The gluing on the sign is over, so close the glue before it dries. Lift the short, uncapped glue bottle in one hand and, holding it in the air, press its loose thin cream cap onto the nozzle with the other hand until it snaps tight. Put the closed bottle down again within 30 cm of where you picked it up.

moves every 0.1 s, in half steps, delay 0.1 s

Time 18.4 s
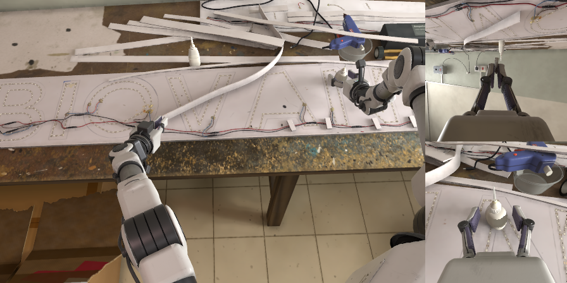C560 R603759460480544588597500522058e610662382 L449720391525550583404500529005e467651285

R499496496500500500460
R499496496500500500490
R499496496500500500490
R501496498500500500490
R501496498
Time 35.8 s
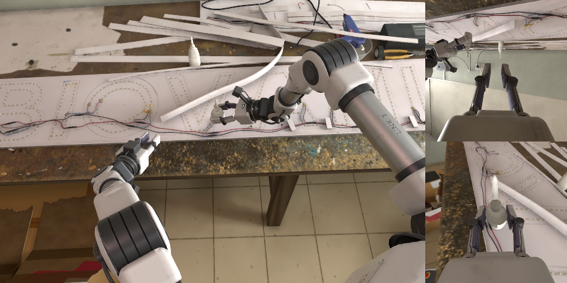C560 R495744415414544526528499596040e560647377 L444716374526549583404502529022e463635280

R603494551500512500500
R602492549500512500500
R603492551502512499500
R601492551502512499500
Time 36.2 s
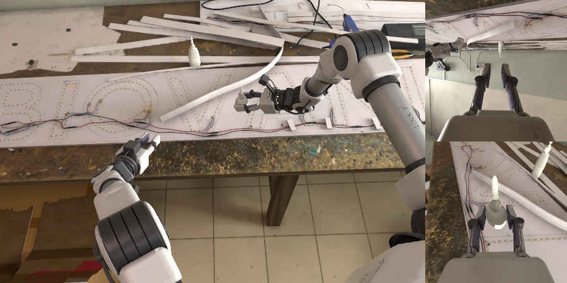C560 R515743426416544532535500594040e578646382 L443716374526549583404502529022e463635280

R601492551500512500500
R601494551500510500500
R601494551500510500500
R603496551500512500500
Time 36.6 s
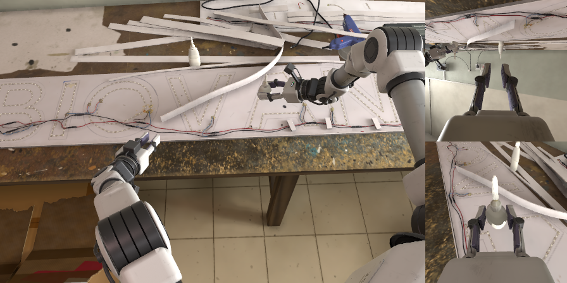C560 R536743437418544538542499591040e594648383 L443716374526549583404502529022e462635280

R600498549500512500500
R598506548502512499500
R598520548501512498500
R590538544501512498500
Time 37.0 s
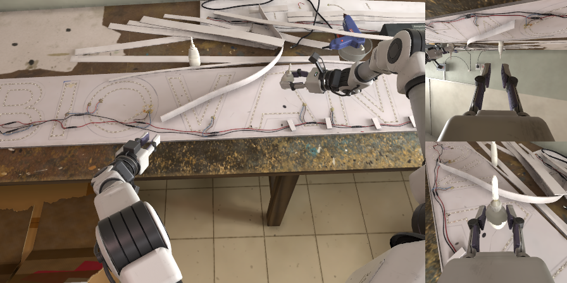C560 R556744448422544544549499587040e605653383 L444716374526549583404502529022e462635280

R573554537500512500500
R554558526
R534552517
R519536507502502499500
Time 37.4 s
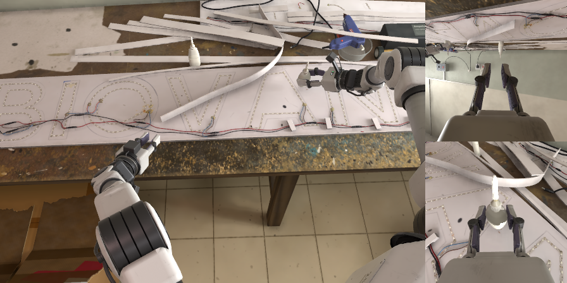C560 R570754455424544548553500585040e603668382 L443716374526549583404502529022e462635280

R511522501
R506510498
hold
hold
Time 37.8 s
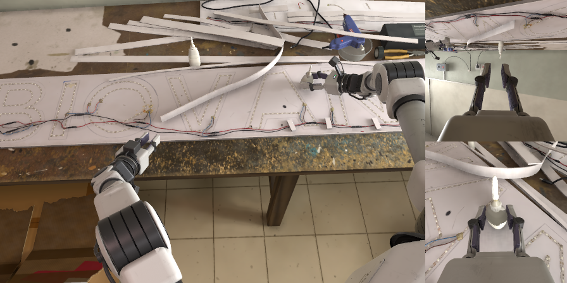C560 R572759457424543549554499584040e602673381 L443716373526549583404502529022e462635280

hold
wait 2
L501500498
L500502500
hold
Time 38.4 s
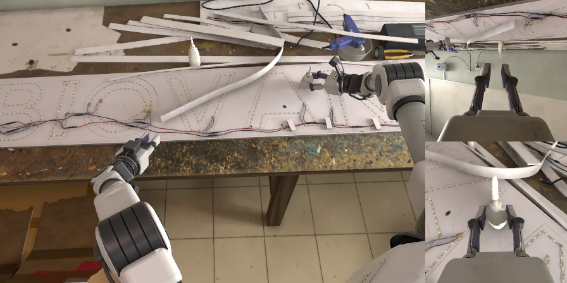C560 R572759457424543549554499584040e602674381 L443716374526549583404502529022e462636280

hold
hold
R499498496499500498526
hold
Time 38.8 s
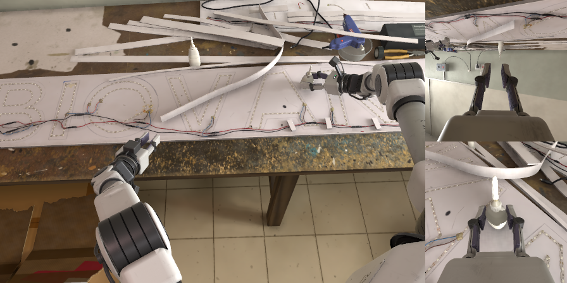C560 R572759457425544549554499584041e602673381 L443717374526549583404502529022e462636280

hold
hold
R504494493500500500504
R512490486
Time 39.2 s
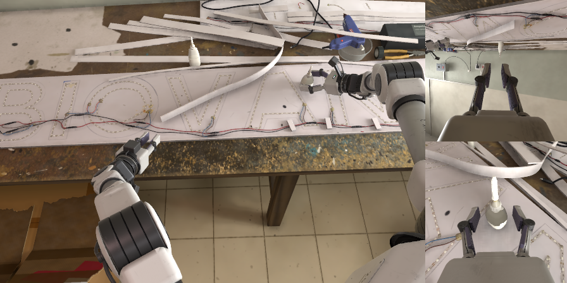C560 R572759457425544549554499584069e602673381 L443717374526549583404502529022e462636280

R527482479
R547470467
R563456458
R565444453
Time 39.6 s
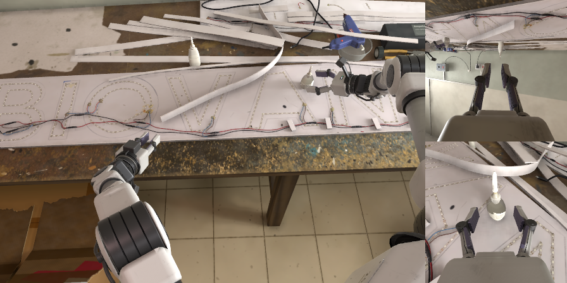C560 R579756452425544549555499584070e607668382 L443717374526549583404502529022e462636280

R558442458
R542454467
R527468477
hold
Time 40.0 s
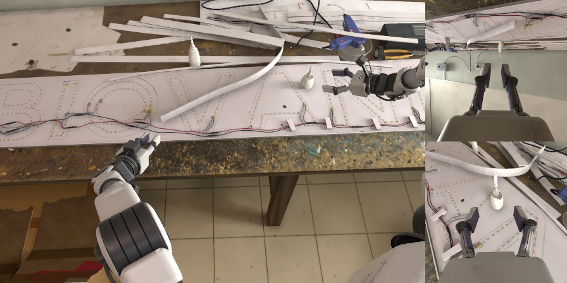C560 R590746445425544549554499584070e629654377 L444716374526549583404502529022e462636280

hold
L499498498
hold
hold
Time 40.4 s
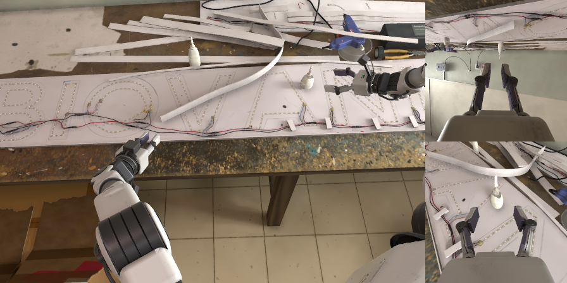C560 R590746445425544549554499584070e630654376 L443717374526549583404502529022e462636280

R503494495
hold
hold
hold
